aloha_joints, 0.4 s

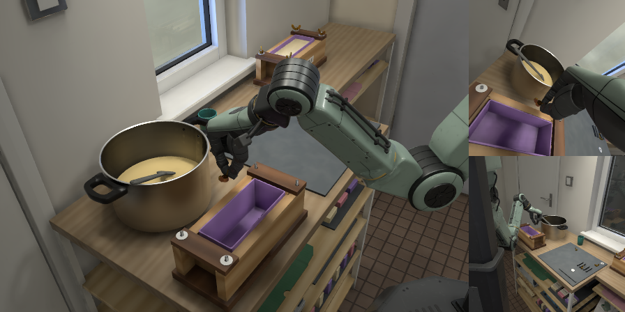R joints 6 25 112 -33 -107 35, 630 -157 172, 3 -6 -100, 50 -86 6, 0, tips 20 48 148, 22 65 150, 8 54 76, -14 51 67. Torso joints 582. Base. Camera 757 498 703, -17 -78 -60, -97 24 -4
[0.104, 0.430, 1.949, -0.581, -1.861, 0.615, 0.00, 0.020, 0.048, 0.148, 0.022, 0.065, 0.150, 0.008, 0.054, 0.076, -0.014, 0.051, 0.067, 0.582, 0.000, 0.000, 0.000]

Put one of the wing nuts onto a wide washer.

[-0.013, 0.552, 1.719, -0.605, -1.785, 0.714, 0.00, 0.022, 0.058, 0.145, 0.024, 0.055, 0.147, 0.008, 0.053, 0.077, -0.014, 0.051, 0.068, 0.582, 0.000, 0.000, 0.000]
